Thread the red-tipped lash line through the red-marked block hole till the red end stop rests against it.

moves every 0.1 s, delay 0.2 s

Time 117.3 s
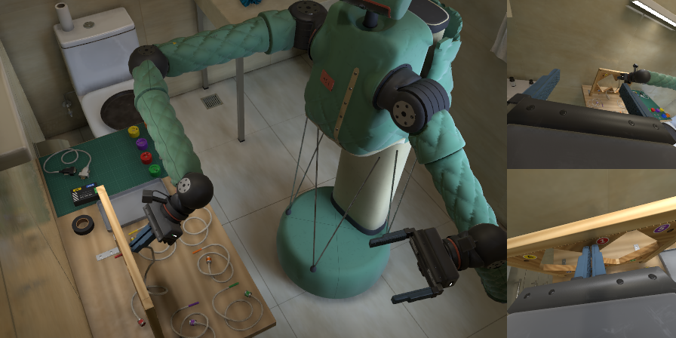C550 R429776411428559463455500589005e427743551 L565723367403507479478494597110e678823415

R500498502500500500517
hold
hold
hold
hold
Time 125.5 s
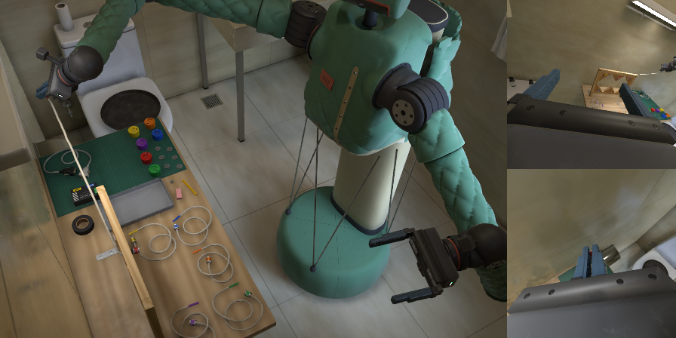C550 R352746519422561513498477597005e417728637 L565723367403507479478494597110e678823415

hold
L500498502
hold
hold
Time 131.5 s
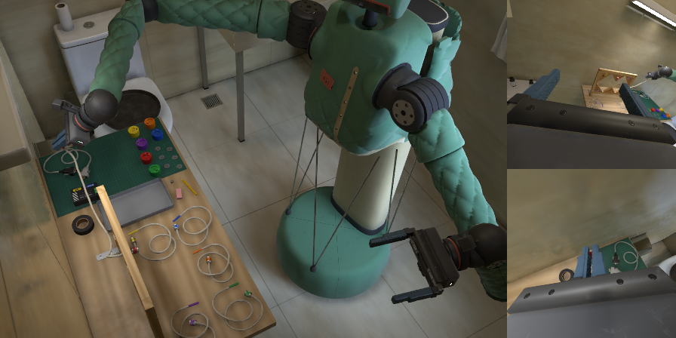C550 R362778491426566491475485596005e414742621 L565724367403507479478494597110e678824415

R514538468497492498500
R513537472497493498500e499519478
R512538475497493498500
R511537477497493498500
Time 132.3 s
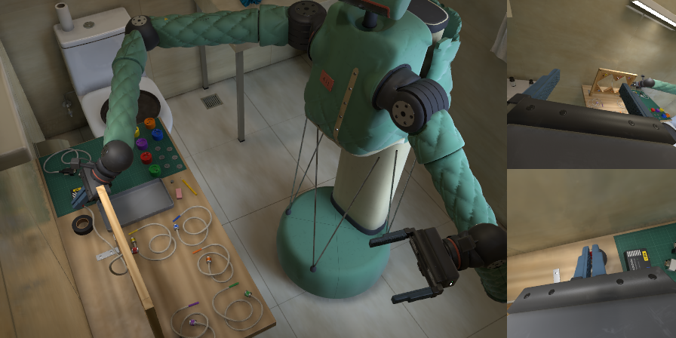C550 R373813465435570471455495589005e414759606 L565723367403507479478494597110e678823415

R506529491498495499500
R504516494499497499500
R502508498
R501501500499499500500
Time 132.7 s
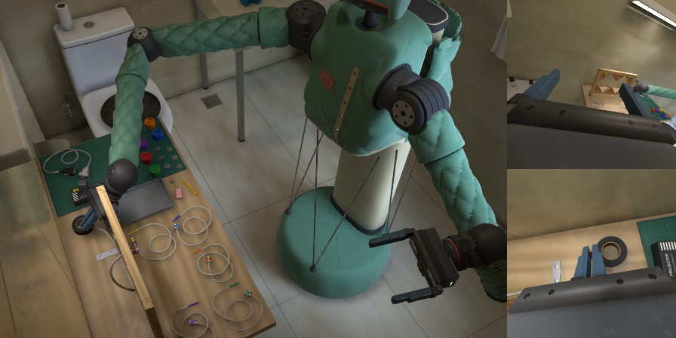C550 R376828459439570464448499585005e414766604 L565723367403507479478494597110e678823415

hold
hold
hold
hold
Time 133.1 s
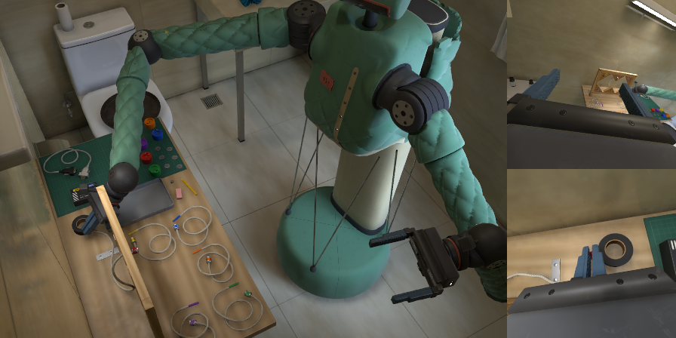C550 R377829458440570462447500585005e414767604 L565723367403507479478494597110e678823415

hold
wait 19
R500499502500500500535
hold
hold
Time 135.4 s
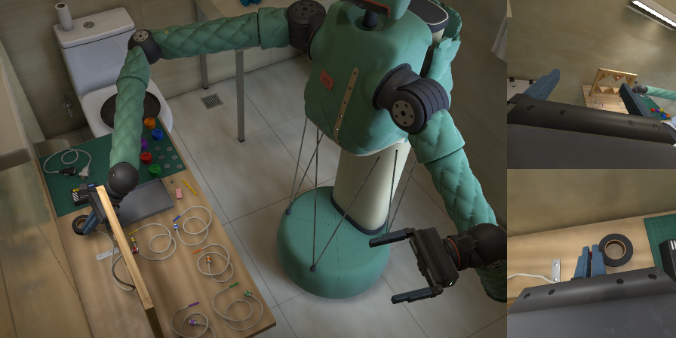C550 R376829458440571462447500585005e414767604 L565723367403507479478494597110e678823415

R501498501
R501496501
R503488503
R507477506
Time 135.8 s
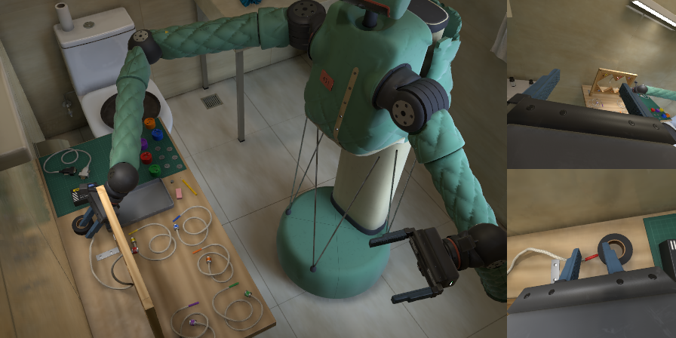C550 R377829458440571463447500585040e414767604 L565723367403507479478494597110e678823415

R511464510e498483505
R515456515e498479509
R516453520e499481515
R518455523e499481517
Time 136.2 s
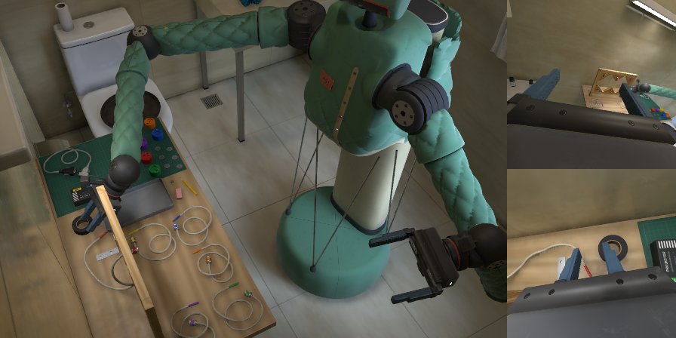C550 R380818461440570462447500585040e413759609 L565723367403507479478494597110e678823415

R517458524e500481516
R516464521 Le500499497
R511470515e500488508
R507485511
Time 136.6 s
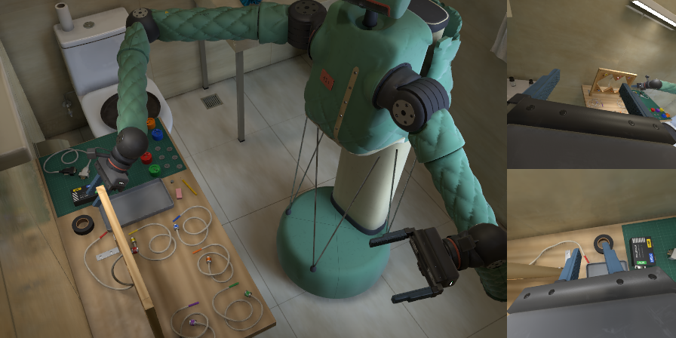C550 R388798471440570462447500585040e413751619 L565723367403507479478494597110e678823416

R503489505
hold
hold
hold
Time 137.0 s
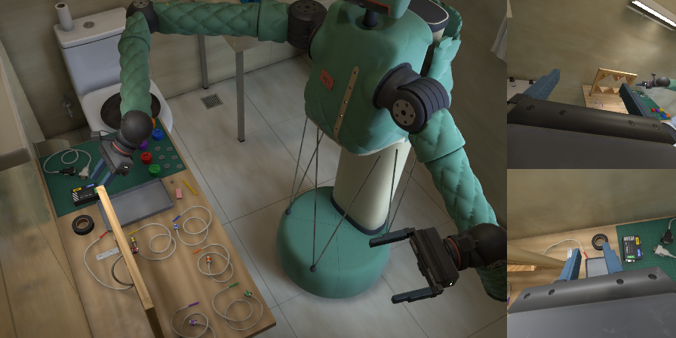C550 R390792474440570462447500585040e413749621 L565723367403507479478494597110e678823415

hold
hold
hold
hold
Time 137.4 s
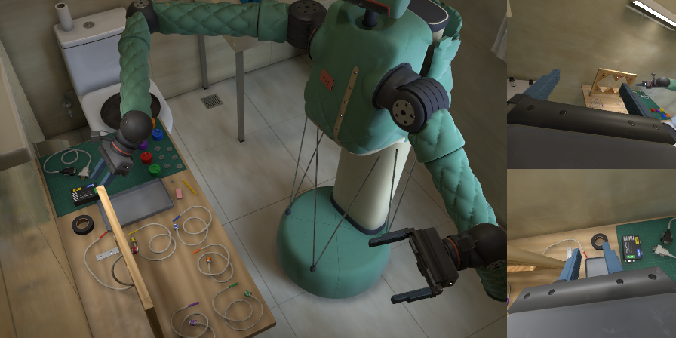C550 R390792474440571463447500585040e413749621 L565723367403507479478494597110e678823415

hold
hold
hold
hold
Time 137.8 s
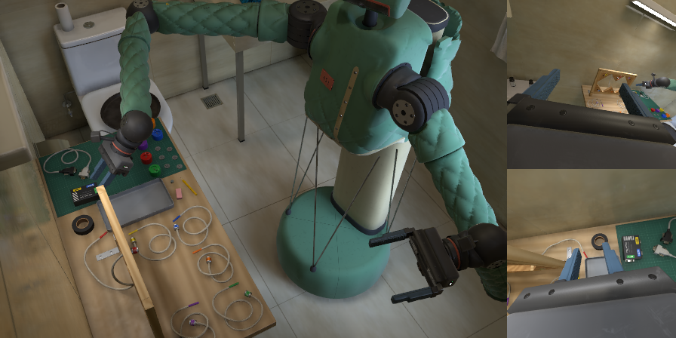C550 R390792474440571463447500585040e413749621 L565723367403507479478494597110e678823415

done
